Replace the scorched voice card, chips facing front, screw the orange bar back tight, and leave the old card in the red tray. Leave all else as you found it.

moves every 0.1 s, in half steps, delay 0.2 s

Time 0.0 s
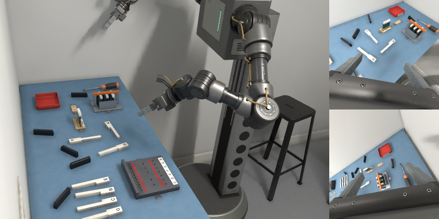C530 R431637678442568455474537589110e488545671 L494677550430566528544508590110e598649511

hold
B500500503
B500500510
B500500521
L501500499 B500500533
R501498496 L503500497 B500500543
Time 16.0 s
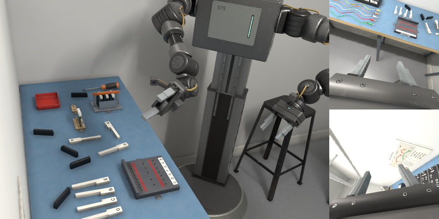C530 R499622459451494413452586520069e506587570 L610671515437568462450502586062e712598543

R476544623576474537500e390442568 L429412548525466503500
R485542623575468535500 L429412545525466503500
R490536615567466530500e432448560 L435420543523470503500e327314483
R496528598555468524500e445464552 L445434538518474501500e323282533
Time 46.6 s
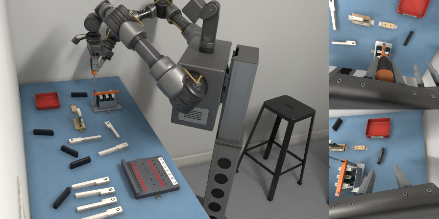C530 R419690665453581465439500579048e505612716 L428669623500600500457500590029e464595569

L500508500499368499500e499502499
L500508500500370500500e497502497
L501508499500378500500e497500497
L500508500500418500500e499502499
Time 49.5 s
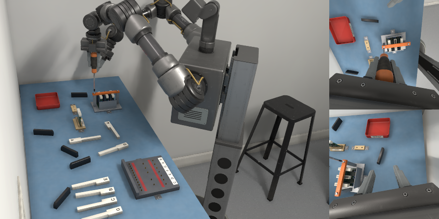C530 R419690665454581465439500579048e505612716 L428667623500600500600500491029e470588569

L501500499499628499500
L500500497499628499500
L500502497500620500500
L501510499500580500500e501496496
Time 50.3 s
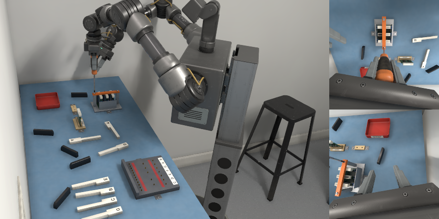C530 R419690665454581465439500579048e505612716 L429669623500600500519500402029e471586568

L499508501501372499500
L497508500501368499500
L500508500501368499500
L500508500500368500500
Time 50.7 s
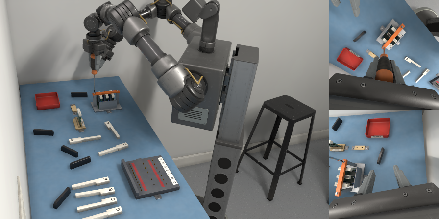C530 R419690665453581465439500579048e505612716 L429669623500600500583500444029e468590569

L500508500500370500500e487520501
L497508500500370500500e494512500
L499508499501370499500e494506500
L499508499500370500500e497506500
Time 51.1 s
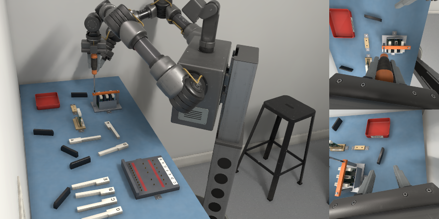C530 R419690665454581465439500579048e505612716 L428669623499600500596501527029e465595570

L500508500500368500500e497504500
L500508500499368499500e499504501
L500508500499370499500e499506501
L499508499501370499500e496502501
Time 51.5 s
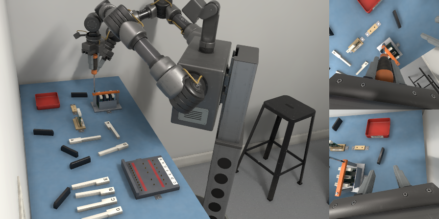C530 R419690665454581465439500579048e505612715 L428669623499600500541500591029e465595569

L499508499501370499500e496504499
L500508500501370499500e496504499
L500508500500370500500e496504499
L500508500500370500500e496502499
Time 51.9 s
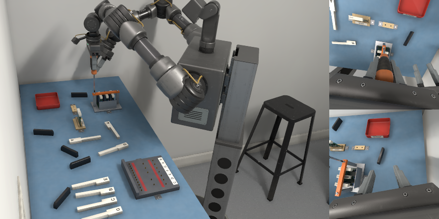C530 R419690665454581465439500579048e505612715 L428669623500600500457500590029e464595569

L500508500500370500500e496502496
L500508500501370499500e496502499
L500508500501376499500e496502499
L500508500501418499500e496502499
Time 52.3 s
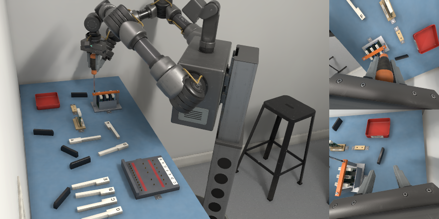C530 R419690665453581465439500579048e505612716 L428669622499600500403499525029e464595569

L500508500500464500500e497502497
Le497502497
hold
hold
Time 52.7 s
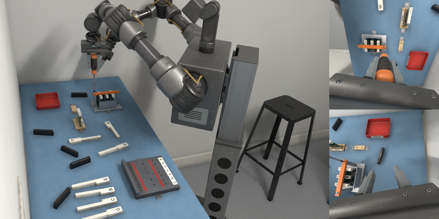C530 R419690665454581465439500579048e505612716 L428669622500600500402500479029e464595569

L499496501
L499488501500506500500
L499486501500546500500
L500490500500592500500
L500496500500620500500
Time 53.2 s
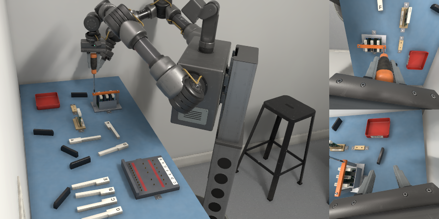C530 R419690665454581464439500579048e505612716 L428668623500600500401500483029e465594569

L500498500500628500500
L500498500500628500500
L500498500500626500500
L500500500500626500500e507492499
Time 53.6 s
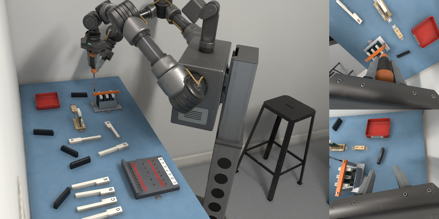C530 R419690665454581465439500579048e505612715 L428667623500600500419500559029e468590569

L501500501500628500500e500500500
L500500503500628500500e497502500
L499498501500626500500e500498500
L501498501500628500500e500500500
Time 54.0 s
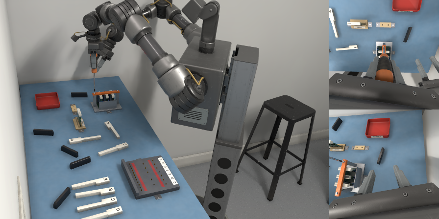C530 R419690665454581465439500579048e505612715 L428667623500600500492500600029e470588569

L503498500500628500500e501500499
L503498500500628500500e501498499
L501500499500628500500e501498499
L501500499500628500500e500498500
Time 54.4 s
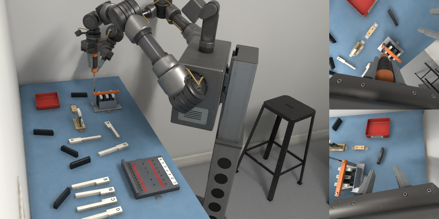C530 R419690665454581464439500579048e505612716 L428667623500600500571500571029e470588569

L501500499500630500500e500498500
L501498499500628500500e500498500
L501500499499628499500e500500500
L501500499499628499500e500500500
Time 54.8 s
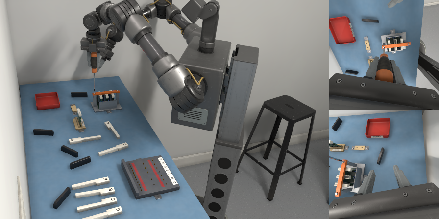C530 R419690665454581464439500579048e505612716 L428667623499600500600501491029e470587569

L501500499500628500500e501496499
L501500499500628500500
L500500497500620500500
L501510499500580500500
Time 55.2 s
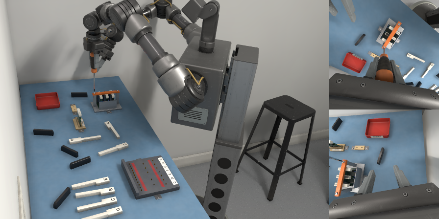C530 R419690665454581464439500579048e505612716 L428667623500600500558500418029e470587568

L501518499500526500500
L500518500500458500500
L499508501500406500500e475526497
L499508501500378500500e470534499
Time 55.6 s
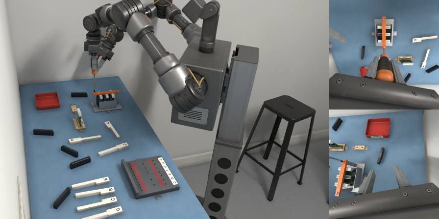C530 R419690665454581465439500579048e505612716 L429669623500600500519500402029e472586568

L499508501501372499500
L497508500501370499500
L500508500503370500500
L500508500501368501500
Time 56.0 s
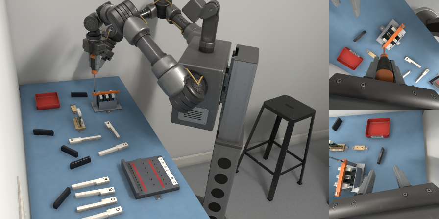C530 R419690665454581465439500579048e505612716 L429669623500600499583500444029e468590569

L499508501501368499500e486522503
L497508500501370499500e492514506
L499508501501370499500e496506501
L499508501500370500500e496504499
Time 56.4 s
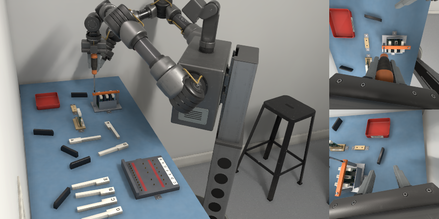C530 R419690665454581465439500579048e505612716 L428669623500600500596500528029e465595570

L499508501500370500500e497504500
L497508500500370500500e496506499
L499508499501370499500e496502499
L499508499501368499500e496502496
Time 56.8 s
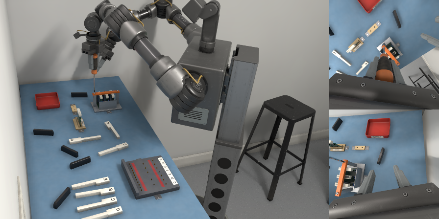C530 R419690665453581465439500579048e505612715 L428669623500600500541500591029e465595570

L500508500500370500500e496502496
L500508500500370500500e496504499
L500508500500370500500e496504499
L500508500501368499500e494504497
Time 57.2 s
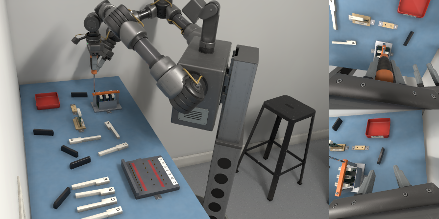C530 R419690665454581465439500579048e505612715 L428669623500600500457500590029e465595569

L500508500501370499500e494504497
L500508500501370499500e494502497
L500508500500378500500e496502496
L500508500500418500500e497502497
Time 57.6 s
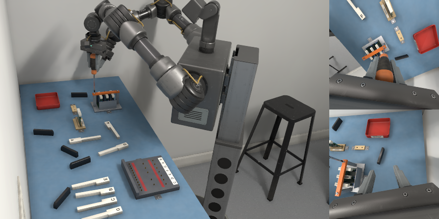C530 R419690665454581465439500579048e505612716 L428669623500600500403500525029e465595569

L500508500500462500500e497502497
hold
hold
hold
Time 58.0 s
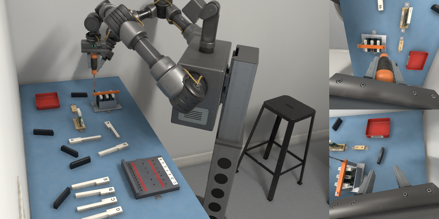C530 R419690665454581465439500579048e505612716 L428669623499600500402499479029e465595569

L499496501
L499488501501506499500
L499486501500546500500
L500490500500592500500
L501494499500622500500
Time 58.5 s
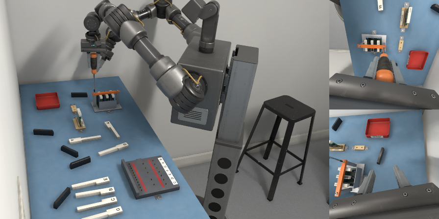C530 R419690665454581464439500579048e505612716 L428668623500600500402500483029e465594569

L500498500500628500500
L499500501500628500500
L499500501500626500500
L500498500500626500500e506490497
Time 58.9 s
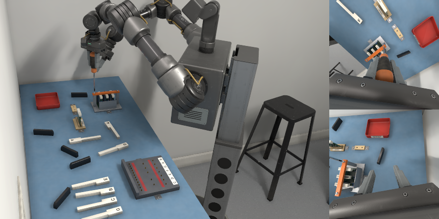C530 R419690665454581465439500579048e505612715 L428667623500600500419500559029e468590569

L500498500501628501500
L500500500500626500500e499500499
L500500500500626500500e499504501
L503500503500628500500e496506501
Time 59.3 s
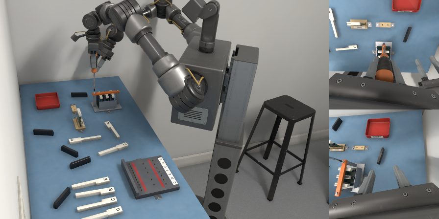C530 R419690665454581464439500579048e505612716 L428667623500600500492500600029e470587569

L501498501500628500500
L503498500500628500500e503496500
L503498497500626500500e499500499
L503500500500626500500e496504499
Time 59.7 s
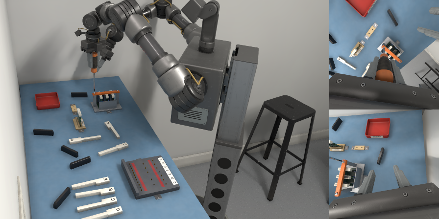C530 R419690665454581464439500579048e505612715 L428667623500600500571500570029e470588569

L501500499500630500500e500498500
L501500499499628499500e501500501
L501498499499628499500e500500500
L501498499500628500500e499500499
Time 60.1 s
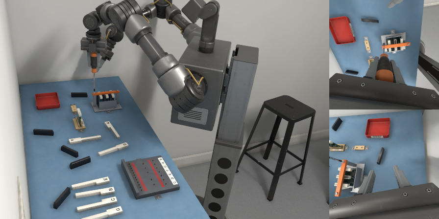C530 R419690665454581464439500579048e505612716 L428667623500600500600500491029e470587569

L501500499500628500500
L500500497500628500500
L501502499500620500500
L501508499500578500500e501496499
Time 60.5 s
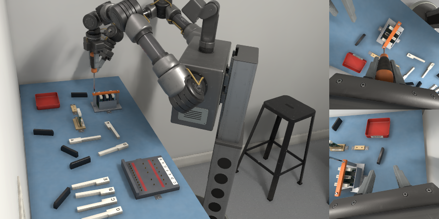C530 R419690665454581465439500579048e505612716 L429667623500600500557500418029e470587568

L501518499500526500500e490510499
L500516500500458500500
L499510501501408499500
L499508501501378499500e472530500
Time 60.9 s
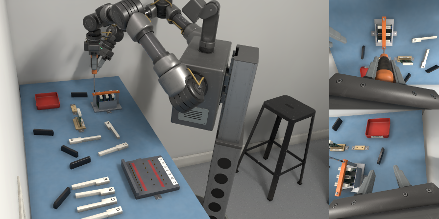C530 R419690665454581465439500579048e505612716 L429669623499600500519500402029e472586568

L499508501501370499500e470534501
L499508501501368499500e473534501
L499508501501370499500
L499508501501370499500
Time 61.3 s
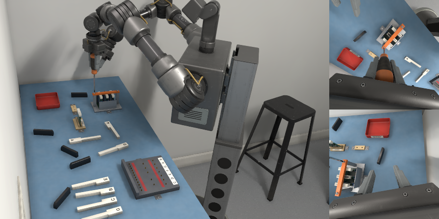C530 R419690665453581465439500579048e505612716 L429669623500600500583500444029e468590569

L500508500500370500500e486522503
L500508500500368500500e492510497
L499508501500368500500e496506496
L499508501501370499500e496504499
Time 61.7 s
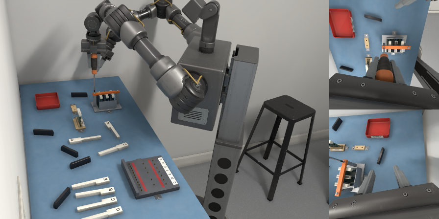C530 R419690665454581465439500579048e505612716 L428669623500600500596501527029e465595570

L499508501500370500500e497506500
L499508501500370500500e496504499
L499508501500370500500e496506499
L499508499501372499500e494502497
